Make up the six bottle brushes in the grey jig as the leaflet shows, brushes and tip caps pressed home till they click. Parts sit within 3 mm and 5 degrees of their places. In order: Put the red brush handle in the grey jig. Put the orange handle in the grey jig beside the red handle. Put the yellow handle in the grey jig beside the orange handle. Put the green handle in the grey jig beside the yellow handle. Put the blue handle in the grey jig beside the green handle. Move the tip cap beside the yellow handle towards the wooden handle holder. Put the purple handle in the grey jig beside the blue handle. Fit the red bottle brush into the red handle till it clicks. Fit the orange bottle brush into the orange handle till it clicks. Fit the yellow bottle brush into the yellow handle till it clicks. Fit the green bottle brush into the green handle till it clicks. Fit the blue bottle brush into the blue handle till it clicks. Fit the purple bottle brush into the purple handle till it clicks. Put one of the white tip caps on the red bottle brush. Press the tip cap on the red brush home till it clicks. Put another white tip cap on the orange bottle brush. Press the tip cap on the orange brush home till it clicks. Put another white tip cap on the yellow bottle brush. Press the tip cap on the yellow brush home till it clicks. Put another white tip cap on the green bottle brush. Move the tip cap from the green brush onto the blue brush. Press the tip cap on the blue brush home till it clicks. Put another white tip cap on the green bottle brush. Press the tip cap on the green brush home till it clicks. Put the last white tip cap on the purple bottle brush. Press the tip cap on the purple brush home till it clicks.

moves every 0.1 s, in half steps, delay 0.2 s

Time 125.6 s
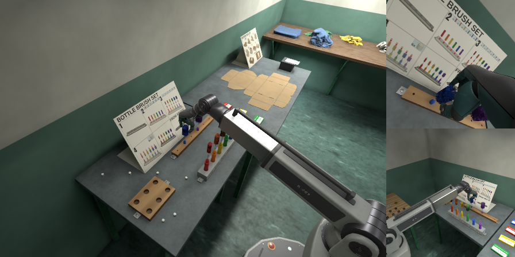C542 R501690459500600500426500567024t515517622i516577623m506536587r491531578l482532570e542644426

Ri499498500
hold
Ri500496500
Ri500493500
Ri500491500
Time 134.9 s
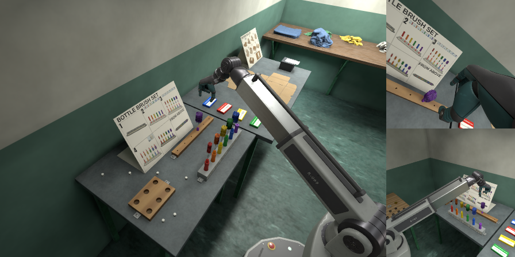C542 R522663486502600498426503567033t515512622i515584623m506536586r492531578l482532570e558623452

R496586501503500503500
R499574499
R500554500
R500536500
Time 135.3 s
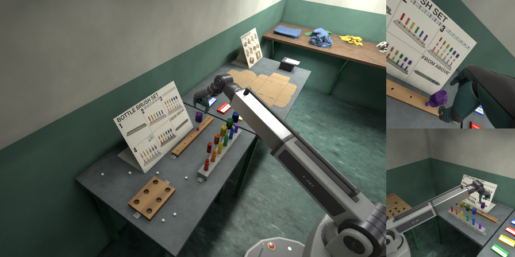C542 R519683487500600500426500567033t515512622i515584623m506536586r492531578l482532570e557640451

R500518500
hold
hold
hold
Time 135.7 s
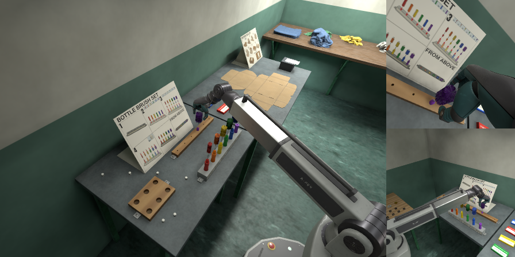C542 R519690486500600500426500567033t515512622i515584623m506536586r492531578l482532570e557644451

Rt500502500i500494500
Rt500504500i500493500
R501500501i500493500
Ri500494500
Rt500502500i500494500
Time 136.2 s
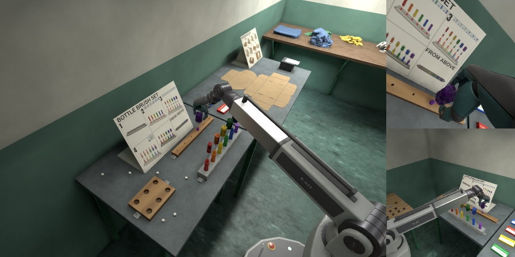C542 R520690487500600500426500567028t515514622i515578623m506536586r492531578l482532570e557644451

Rt500502500
Rt500502500i500496500
Rt500503500i500497500
Rt500503500i500497500
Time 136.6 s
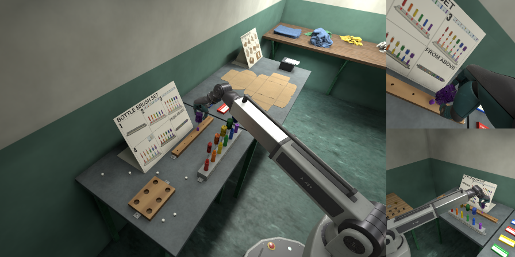C542 R520690487500600500426500567022t515517622i515572623m506536586r492531578l482532570e557644451

Rt500504500i500496500
Rt500505500i500496500
Ri500496500
Rt500506499i501494499r500500499
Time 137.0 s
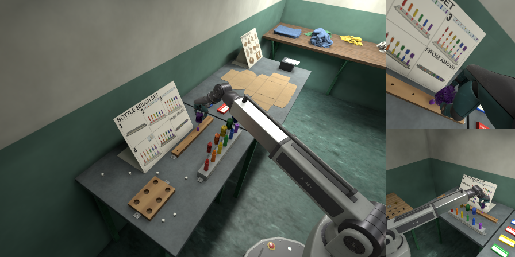C542 R520690487500600500426500567018t515520622i515569623m506536586r492531578l482532570e557644451

Rt501516496i502484497m501499496r500499496l501500498
Rt502526492i504474493m501498496l501499496
Rt503527491i504473492m500498496r500499496l502499496
R500488500t503529490i504472491m500498496r500499496l502499496
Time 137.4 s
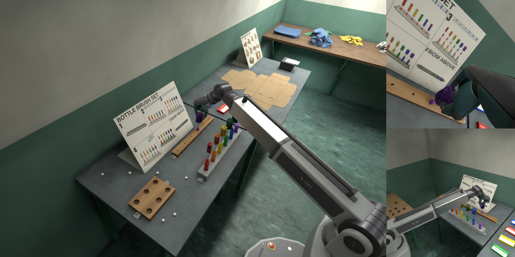C542 R520690487500600500426500567015t515521622i515567623m507535584r492531576l483532568e557644451

R500468500m500498496r500499496l501499496
R514452500m500499496r500499496l501499496
R541442500m500499496r500499496l501499496
R568442499m500499496r500499496
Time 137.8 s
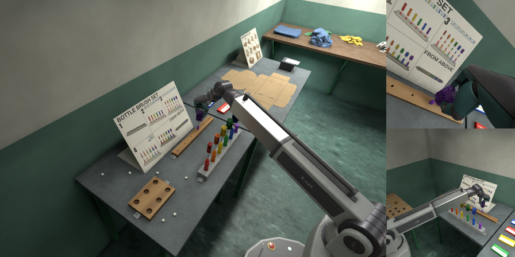C542 R521684487500600500426500567013t515522622i515566623m507533579r492530572l484530563e558639451

R586452498m500499496r500499496l500500498
R598460499m500499496r500499496
R600464499m500499496r500499496l500501499
R600466499
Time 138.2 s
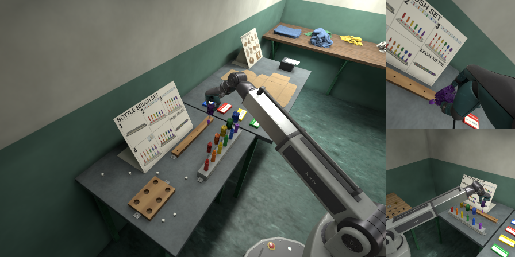C542 R539672486500600501426499567013t515522622i516566623m507532575r492528568l484530559e575629449

R600466499m500500497r500500497l500501499
R596468500
R585474500
R565486502m500500498r500500497l501500500
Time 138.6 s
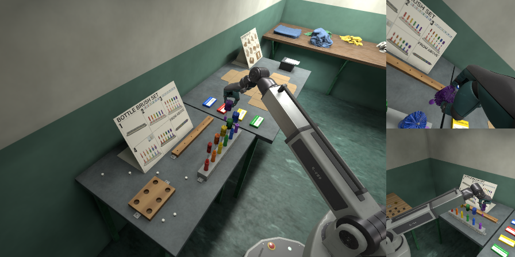C542 R561665485499600501426499567013t515522622i516566623m507532571r492528566l483531557e594623448

R545498501
R523506501
R508504500
hold
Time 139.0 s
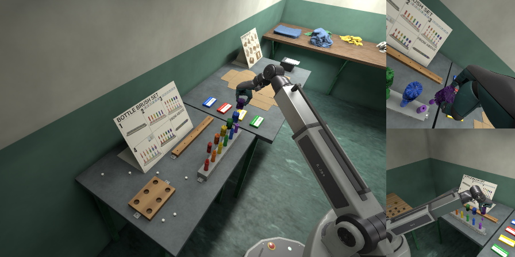C542 R572663485500600500426499567013t515522622i516566623m507532570r492528565l483531557e603622447

hold
hold
hold
R500510486497500494500
R499520473495500491500
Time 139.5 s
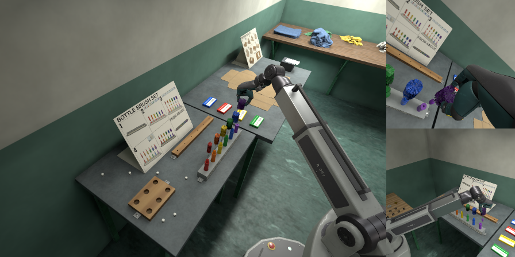C542 R573663485500600500426500567013t515522622i516566623m507532570r492528564l483531557e604622447

R498520483
R499516499
R498514507
R498512507
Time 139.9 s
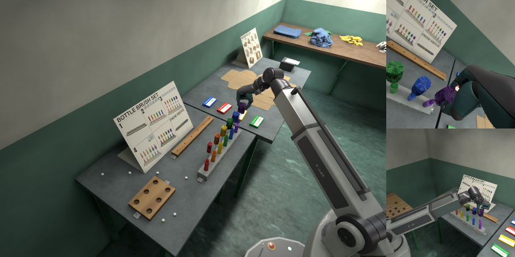C542 R573668482504600498426504567013t515522622i516566623m507532570r492528564l483531557e602625445

R497510503
R497508500
hold
hold
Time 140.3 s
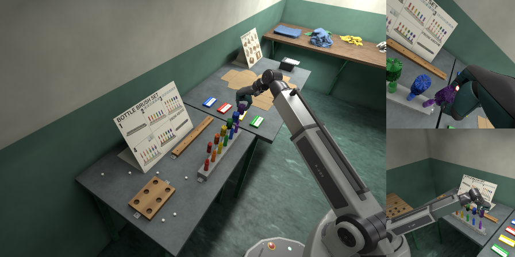C542 R573670482504600498426504567013t515522622i516566623m507532570r492528564l483531557e602627445

Rt504529490r499501498
hold
R500502500t505533487i505468489
R500508500t506539482i507462484
R499514501t506540482i507461484l500500501
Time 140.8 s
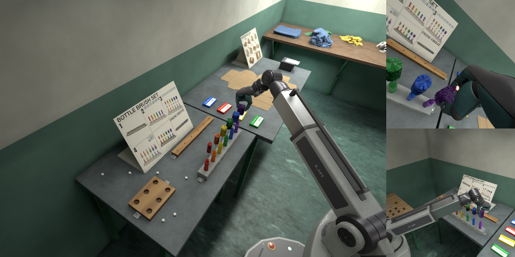C542 R573670482504600498426504567013t515522622i516566623m507532570r492529564l483531556e602627445

R499518501i507460483
R499520501
R499520501
R499522501t504539482
